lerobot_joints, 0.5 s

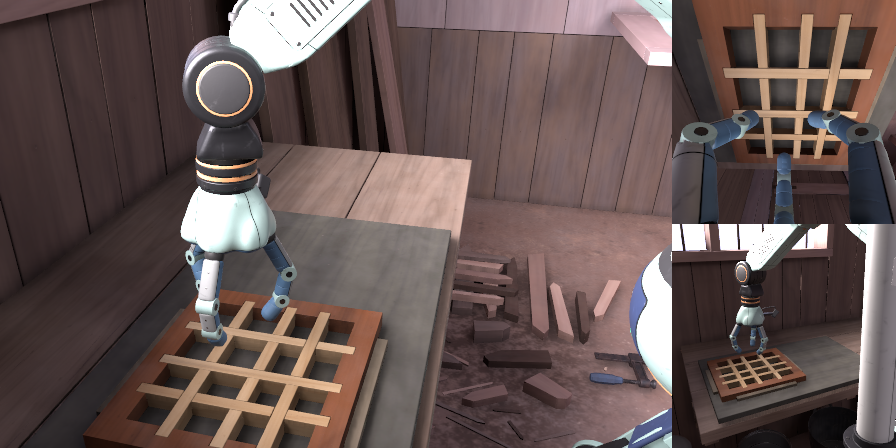R joints -41 43 82 -4 47 -126, 428 395 110, 0 6 -100, -98 20 1, 63, tips 0 -41 147, 34 20 147, -34 20 147. Torso joints 274. Base. Camera 31 815 505, 48 -75 -45, -84 -53 0
{"j1.pos": -40.5, "j2.pos": 42.7, "j3.pos": 82.0, "j4.pos": -3.9, "j5.pos": 47.1, "j6.pos": -125.8, "grip.pos": 45, "thumb_x.pos": 0.0, "thumb_y.pos": -40.8, "thumb_z.pos": 146.7, "index_x.pos": 34.0, "index_y.pos": 19.5, "index_z.pos": 146.7, "middle_x.pos": -33.8, "middle_y.pos": 19.8, "middle_z.pos": 146.9, "t1.pos": 273.9, "forward.pos": 0.0, "left.pos": 0.0, "turn_left.pos": 0.0}

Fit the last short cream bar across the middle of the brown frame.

{"j1.pos": -41.8, "j2.pos": 41.0, "j3.pos": 78.2, "j4.pos": -6.6, "j5.pos": 55.2, "j6.pos": -123.1, "grip.pos": 49, "thumb_x.pos": 0.0, "thumb_y.pos": -43.3, "thumb_z.pos": 146.5, "index_x.pos": 37.5, "index_y.pos": 21.3, "index_z.pos": 146.4, "middle_x.pos": -36.8, "middle_y.pos": 21.8, "middle_z.pos": 146.8, "t1.pos": 273.9, "forward.pos": -0.3, "left.pos": 0.1, "turn_left.pos": 0.0}
